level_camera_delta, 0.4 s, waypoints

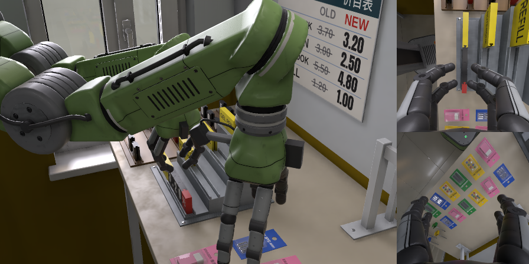R 68 378 454, 0 100 0, 39 0 92, 126, tips 18 -74 147, 18 74 147, -18 74 147, -18 -74 147. L -60 479 790, -9 97 23, 94 0 34, 29, tips 19 22 147, 18 -23 147, -18 -18 145, -18 17 145. Base. Camera 1429, -1 46 89, 100 2 0

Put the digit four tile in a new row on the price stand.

R500500501500500500500m500500500 L416521639504500501499t500500500i500500500m500496501r500505501 B500500500
